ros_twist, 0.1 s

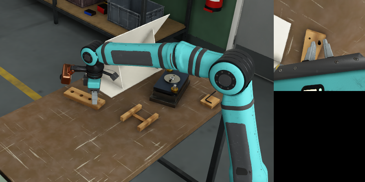R 785 26 860, 0 0 -100, -56 83 0, 23. Camera -39 1036 1831, 43 -70 -58, -83 -56 6

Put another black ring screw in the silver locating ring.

twist: {linear: {x: 0.000, y: 0.000, z: 0.000}, angular: {x: 0.00, y: 0.00, z: 0.00}}
gripper: {position: 0.023}
